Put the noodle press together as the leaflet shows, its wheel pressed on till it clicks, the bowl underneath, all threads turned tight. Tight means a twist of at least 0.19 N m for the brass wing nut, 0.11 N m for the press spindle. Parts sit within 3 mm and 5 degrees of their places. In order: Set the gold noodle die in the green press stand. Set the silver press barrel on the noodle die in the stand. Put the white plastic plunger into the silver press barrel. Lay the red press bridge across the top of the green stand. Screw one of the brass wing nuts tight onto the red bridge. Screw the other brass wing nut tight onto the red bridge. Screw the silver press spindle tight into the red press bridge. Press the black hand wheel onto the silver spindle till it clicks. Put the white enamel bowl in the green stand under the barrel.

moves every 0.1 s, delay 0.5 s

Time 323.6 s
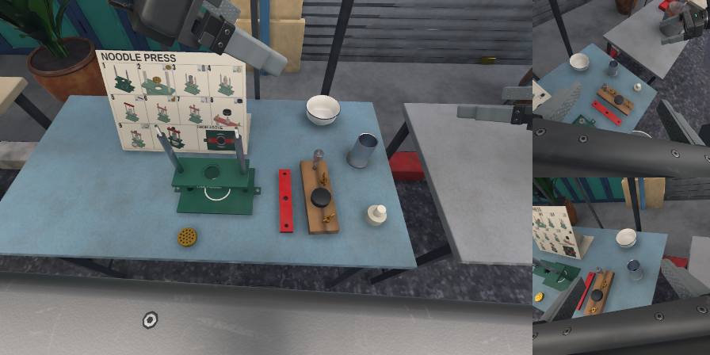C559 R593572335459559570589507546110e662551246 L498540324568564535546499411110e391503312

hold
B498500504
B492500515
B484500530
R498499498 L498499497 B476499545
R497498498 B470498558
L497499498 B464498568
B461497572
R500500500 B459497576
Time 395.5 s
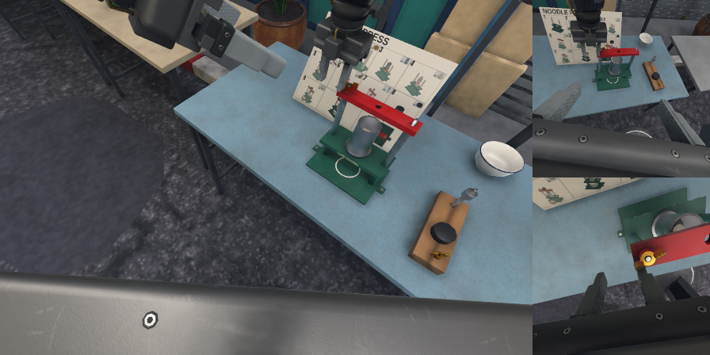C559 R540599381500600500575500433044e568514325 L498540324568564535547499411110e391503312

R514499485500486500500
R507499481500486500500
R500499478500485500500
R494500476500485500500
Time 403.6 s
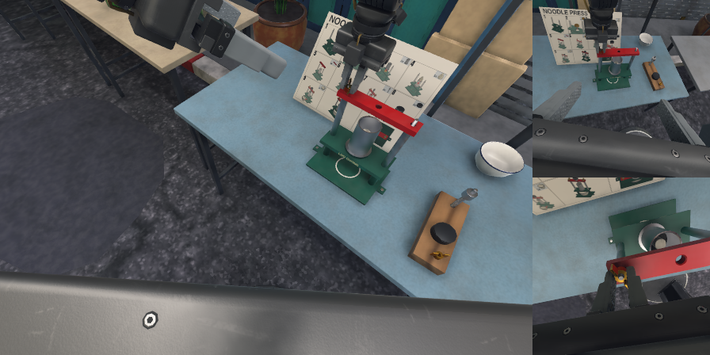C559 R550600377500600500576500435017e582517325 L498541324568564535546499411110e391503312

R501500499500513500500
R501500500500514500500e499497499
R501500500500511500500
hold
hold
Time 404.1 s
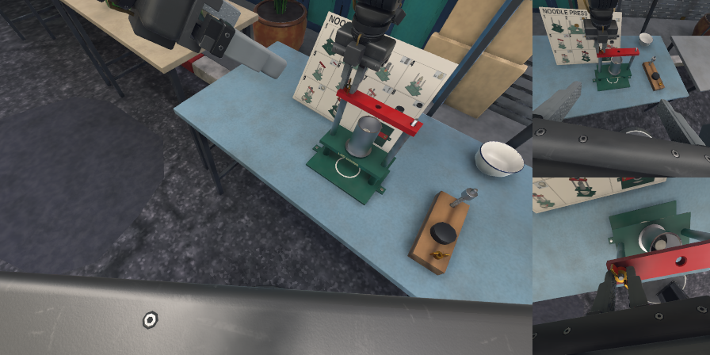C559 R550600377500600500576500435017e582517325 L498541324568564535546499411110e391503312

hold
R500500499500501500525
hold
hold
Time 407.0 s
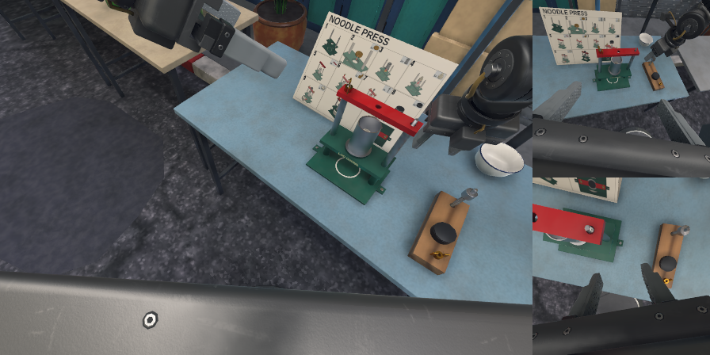C559 R586598328510597520597496475057e628503295 L498540324568564535546499411110e391503312

R526545464
R525548466
R523549470e518544471
R518548476e513543476
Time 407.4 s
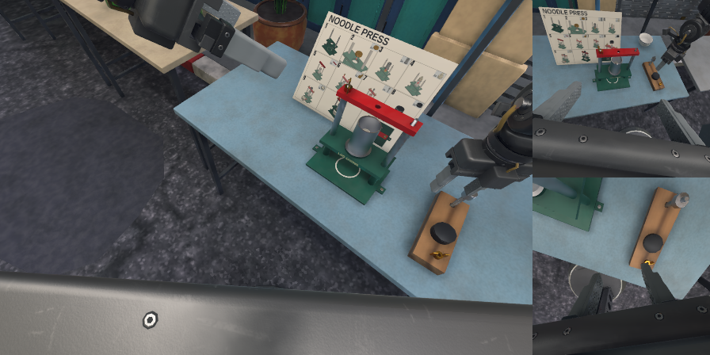C559 R596612311500600501599500489057e643516284 L498540324568564535546499411110e391503312

R513542483e509538482
R507533491e505527490
R503521497e501517497 Le500502500
R500510500e501508499
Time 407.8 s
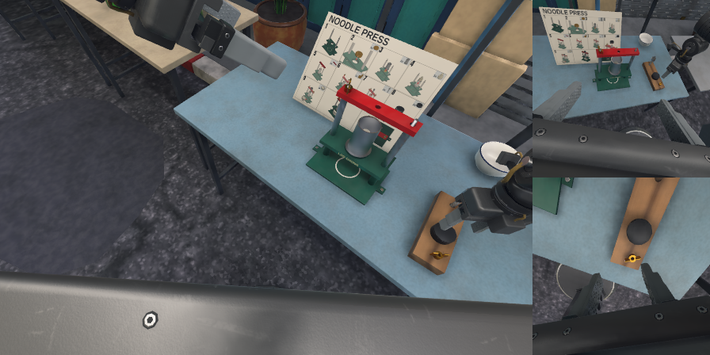C559 R606629298500600500600500491057e654533273 L498541324568564535546499411110e391504312

hold
hold
hold
R499509500500501500500
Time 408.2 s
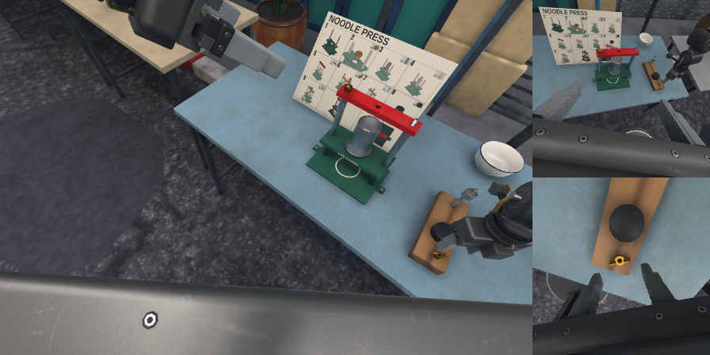C559 R611644292500600500600500491057e658548266 L498540324568564535547499412110e391503312

R498518501500502500500
R497526501499502500500e497516509
R498526500
R499523499500501500500
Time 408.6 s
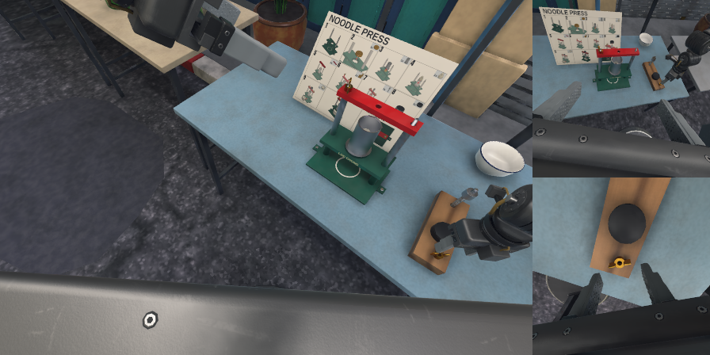C559 R611645292500600500600500491057e658548266 L498540324568564535547499411110e391503312

R500516500
R500508500
hold
hold
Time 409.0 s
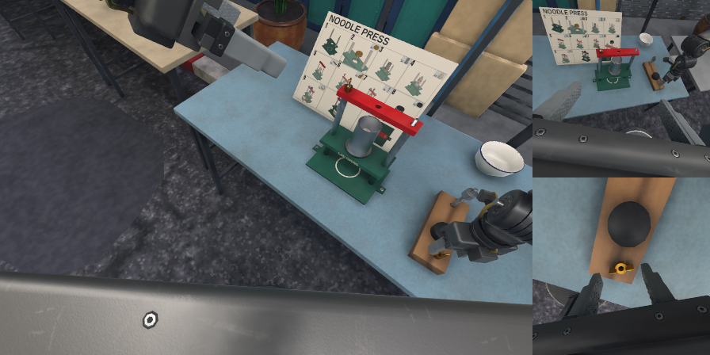C559 R610653292500600499599500489057e657552268 L498540324568564535546499411110e391504312

R500500500500500500460
R500500500500500500460
R500500500500500500460
hold
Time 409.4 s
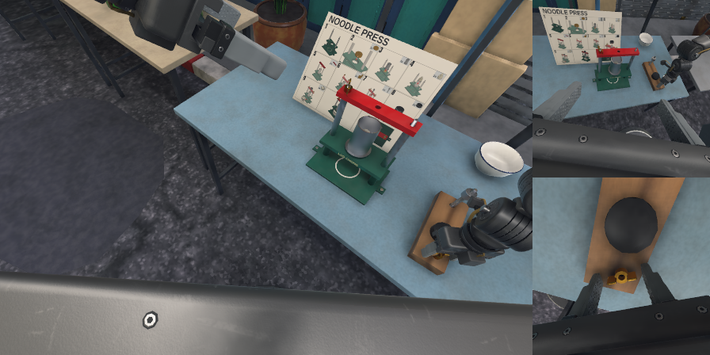C559 R610659292500600500599500488057e656556269 L498541324568564535546499411110e391504312

R500499500500500500460
hold
hold
hold
R499488501
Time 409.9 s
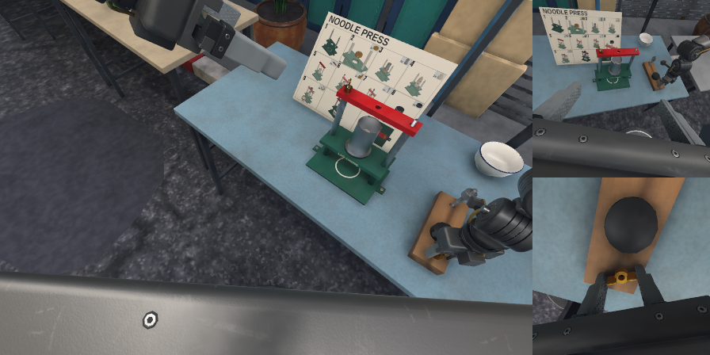C559 R610659292500600500599500488039e656556269 L498541324568564535546499411110e391504312

R498475504
R494459509500499500500
R491451514500497500500
R489447520500496500500
R488447523499496500500e492469519
R487448525499496499500e488461525
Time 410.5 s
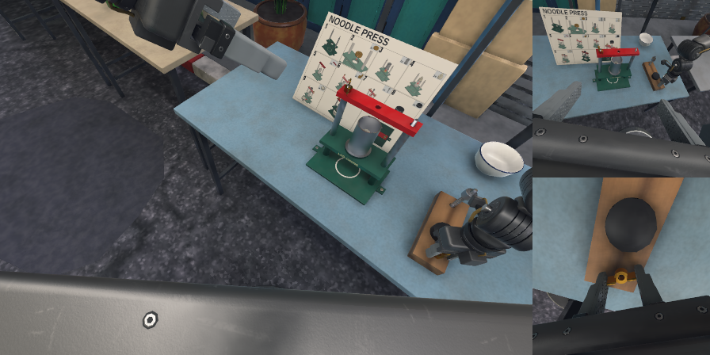C559 R610654293500600500599500488039e657554268 L498541324568564535546499411110e391504312

R486449527500496499500e485455525
R485450529500495500500e483456522
R484452532500495500500e481455521
R483454534499495500500e477456522
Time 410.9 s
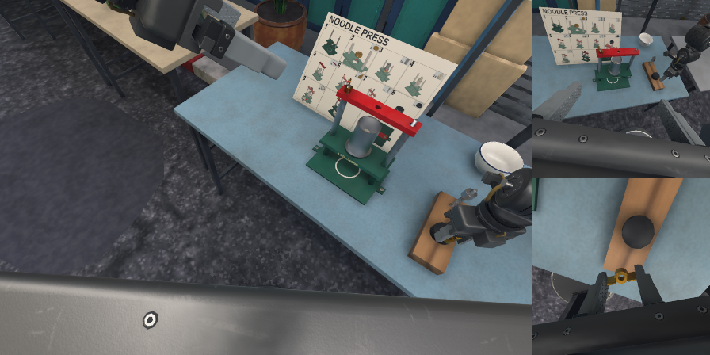C559 R606635299499600500600501492039e656545272 L498541324568564535547499411110e391504312

R483457536500496500500e475460521
R482459540500495500500e474465521
R481461542500495500500e470463521
R480466544500495500500e466466524
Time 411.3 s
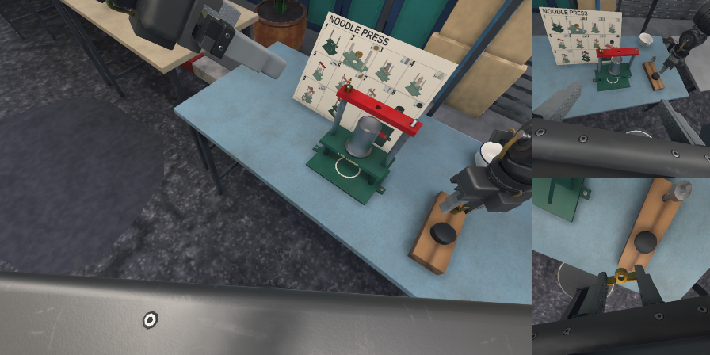C559 R601618308500600500600500498039e651533278 L498541324568564535547499411110e391504312

R480470546500495500500e465472525
R479477547501495500500e466482527
R480483546501496500500e467489527
R484492538501497500500e472495523
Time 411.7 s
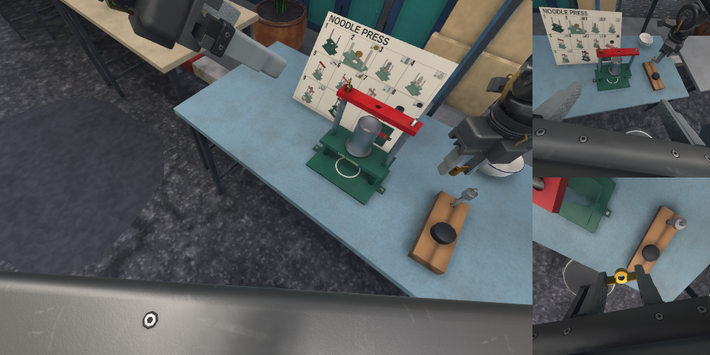C559 R595602322500600500600500504039e642517286 L498540324568564535547499412110e391503312

R489500528500497500500
R495508515
R498512506
R500510501
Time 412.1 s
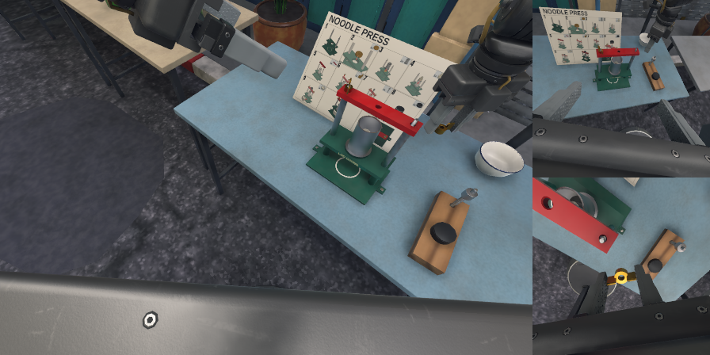C559 R587591340500600500599500511039e629506296 L498540324568564535547499412110e391504312

hold
hold
hold
hold
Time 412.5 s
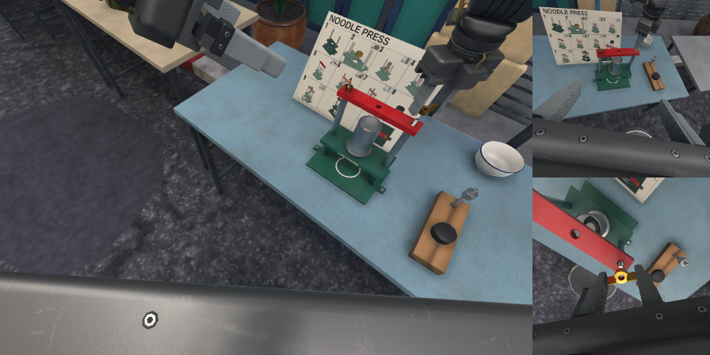C559 R583591349500600499599500514039e620505303 L498540324568564535547499412110e391503312

R500502499
R499504499501500501500
R499506499
R499506499
R500506499
R500507500
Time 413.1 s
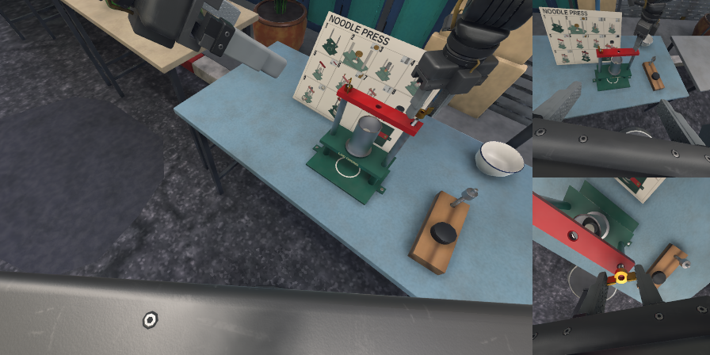C559 R582593349500600500599500514039e620507304 L498540324568564535546499411110e391503312

R500507500
R500507500
R500505500
hold
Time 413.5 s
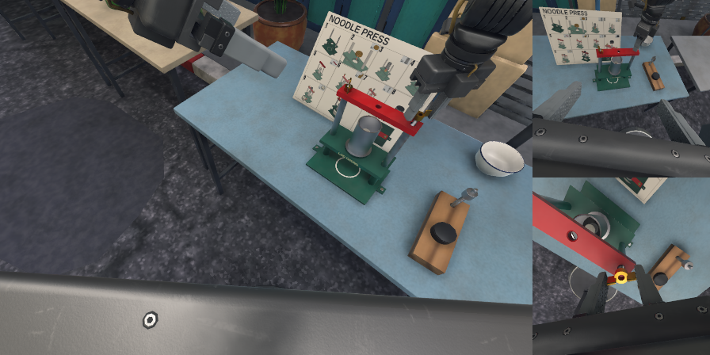C559 R582595349499600501599500514039e621508304 L498540324568564535546499411110e391503312

hold
R500501499500524500500
R500501499500547500500e502504501
R500501499500562500500
